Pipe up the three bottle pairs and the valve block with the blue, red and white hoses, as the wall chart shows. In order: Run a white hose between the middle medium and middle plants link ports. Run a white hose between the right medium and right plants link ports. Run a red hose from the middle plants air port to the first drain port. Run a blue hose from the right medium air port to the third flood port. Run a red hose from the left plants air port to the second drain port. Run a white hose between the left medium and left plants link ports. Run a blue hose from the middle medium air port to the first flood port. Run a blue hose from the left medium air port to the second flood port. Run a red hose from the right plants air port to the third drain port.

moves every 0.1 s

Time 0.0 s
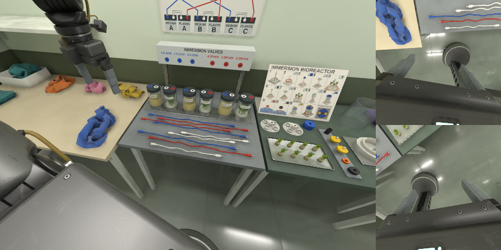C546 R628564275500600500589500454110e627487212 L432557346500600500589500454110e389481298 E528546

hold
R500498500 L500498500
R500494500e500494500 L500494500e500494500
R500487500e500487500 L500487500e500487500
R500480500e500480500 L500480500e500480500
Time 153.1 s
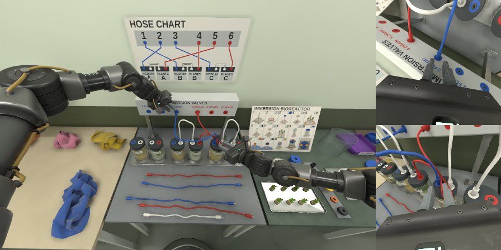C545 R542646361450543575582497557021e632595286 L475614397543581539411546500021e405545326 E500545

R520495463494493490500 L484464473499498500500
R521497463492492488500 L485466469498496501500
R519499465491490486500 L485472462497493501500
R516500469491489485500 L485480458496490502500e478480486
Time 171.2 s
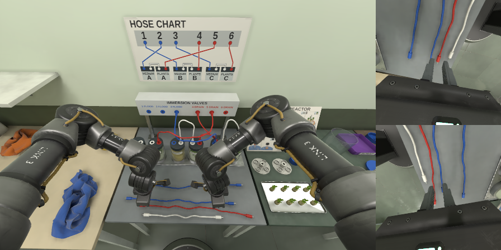C545 R530672302517599502498498600021e560570329 L451673303486599502501502400021e414575325 E500545

R499523468498504499500e486526494 L500519470499502503500
R499518474499503500500 L500515475499501502500
R500511483 L500510484499501501500
L500505492
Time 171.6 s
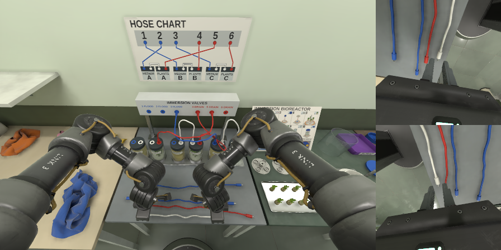C545 R530679291518598500502500600021e556579327 L451679293483598500499500400021e420583324 E500545

R500501498
hold
hold
R503507499500501496500 L498507499500500504500e517499502
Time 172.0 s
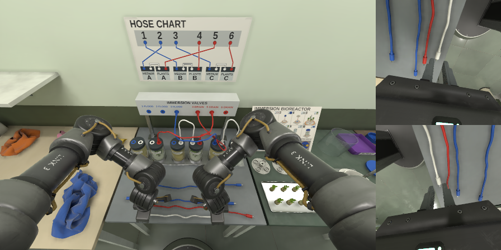C545 R530679291517598500502500600021e555580326 L451680292483599500499500400021e420584323 E500545

R506515499499501491500 L496515499500500509500e532503502
R508523498499501489500 L495523498501501511500e537511499
R508526498500500489500 L495526498500500510500
R506526498500500492500 L496526498500500508500
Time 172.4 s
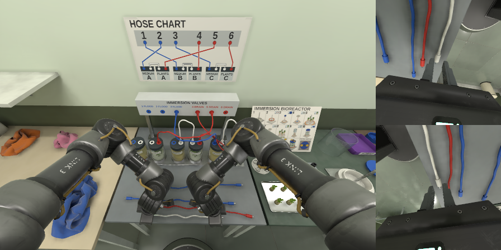C545 R533688290531595499503500600021e548586324 L449689292470595500499500400021e431587323 E500545

R503523499500500495500 L497523499500500506500
R501517500500500497500 L498517499
R501512500 L499511500
R500506500 L500506500
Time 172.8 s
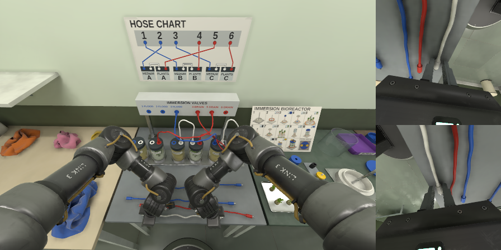C545 R534695290535594499503500600021e546592321 L449695292466594500498500400021e434593321 E500545

hold
hold
R500501500500501500479 L501502500500500500479
hold
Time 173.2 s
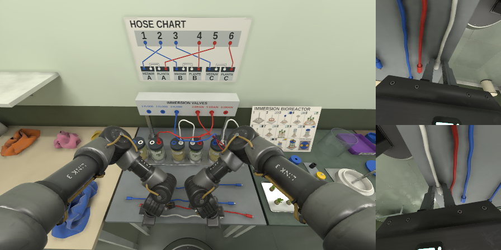C545 R534695290535594499503500600021e546592321 L449695292466594501498500400021e434593321 E500545

hold
R500501500
hold
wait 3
R496489503501500502500 L502490503501500499500
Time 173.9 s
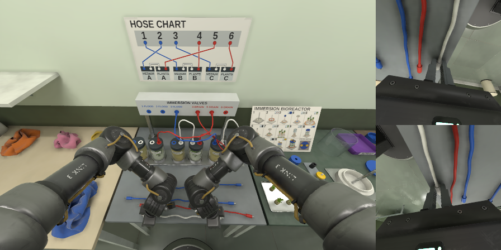C545 R534695290535594499504500600012e546592321 L449695292466594501498500400012e435593321 E500545

R491477507501501503500 L503478506501499497500
R484468512502502505500e499471511 L504469512502498495500
R480469516503504506500 L503469515503496493500
R476470521505505508500 L501470520505495491500
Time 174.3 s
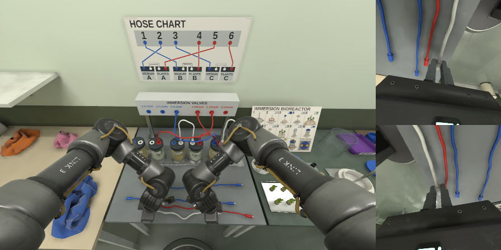C545 R529685294529596501506498600012e546583324 L450685295471596502501503400012e431585324 E500545

R474471525506505510500 L500471523505494490500e467467509
R471472529507506512500 L499472527506493488500e460468505
R469473531507507513500 L499473529506493487500e454469501
R465473534508508514500 L496472532508492485500e444471495
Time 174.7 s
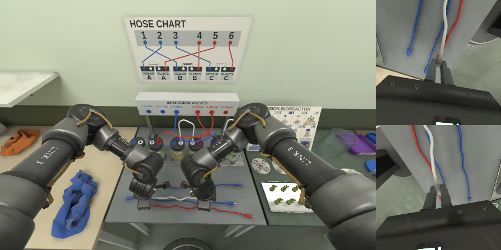C545 R520675303518598506513492599012e549573327 L450675304483598507509509401012e417573326 E500545

R462472534509508516500 L494472533509492484500
R460473532510509517500 L491473531509491483500
R460474530510509517500 L490475528509491482500
R459476528511509517500 L488476526509490481500
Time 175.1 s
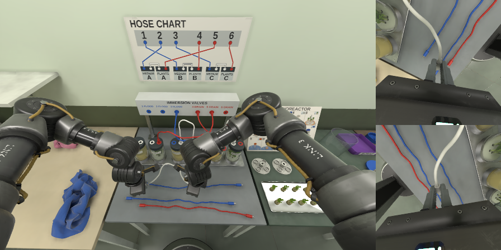C545 R503663317496598518529484594012e552565329 L447664317505598519525517405012e392565319 E500545

R459477525510509517500e500492501 L487478524509490482500
R459478523510509518500e499495500 L486478522509490482500
R460479521510509518500e497498499 L485479520509491482500
R460481520511509518500e495503499 L484480519509491482500
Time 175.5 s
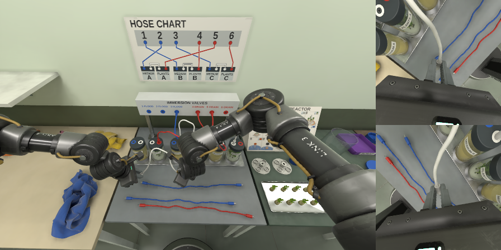C545 R488655326477592532545480587012e552563329 L442655326524592532542520411012e368564302 E500545

R460481518511509517500 L483481518510491482500
R461482517510509517500 L483482518510491482500
R462482517510509517500 L483482517510490482500
R463483518510509517500e490510497 L484483518509490482500
